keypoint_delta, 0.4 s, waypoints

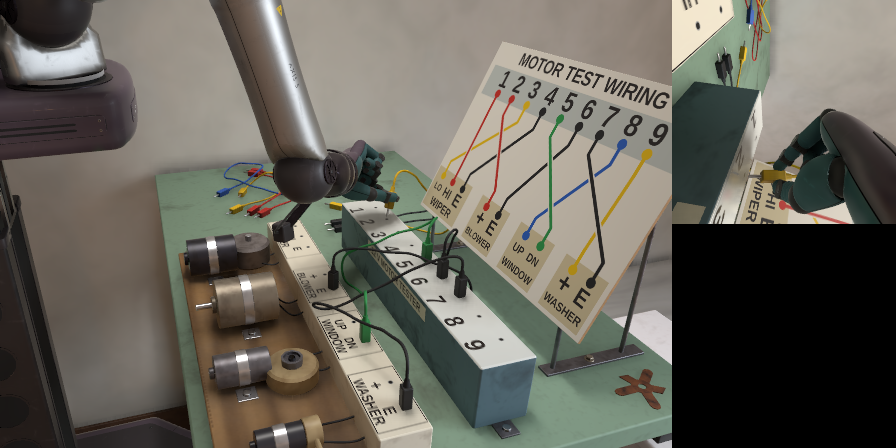R 81 365 877, 78 52 34, -30 -16 94, 1, tips 9 34 124, 17 55 126, 6 45 64, -10 43 57, -22 42 51. Base. Camera 489, 0 43 90, 100 0 0

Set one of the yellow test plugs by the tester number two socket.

R501508500498498506500499498t504511497i501490496m500500500r500500500l500500500 B500500500
